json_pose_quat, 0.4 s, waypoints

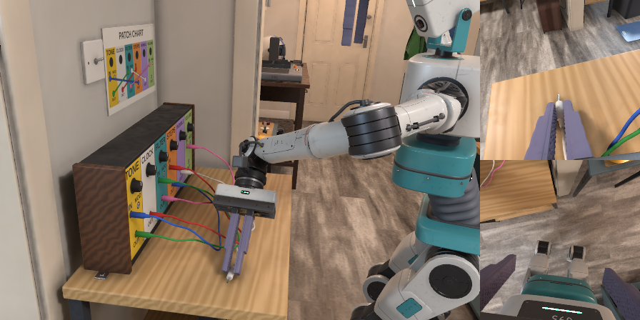R 304 27 427, 0 0 -100, 0 -100 0, 128. L 345 619 17, -18 70 -69, 97 25 0, 12. Camera 27 1216 499, 43 -83 -35, -88 -47 4
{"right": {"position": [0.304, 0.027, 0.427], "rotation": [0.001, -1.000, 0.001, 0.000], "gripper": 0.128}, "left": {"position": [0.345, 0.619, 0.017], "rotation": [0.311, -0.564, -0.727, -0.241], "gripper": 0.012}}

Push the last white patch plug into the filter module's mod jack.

{"right": {"position": [0.304, 0.028, 0.427]}, "left": {"position": [0.345, 0.619, 0.022], "rotation": [0.309, -0.564, -0.727, -0.240], "gripper": 0.000}}
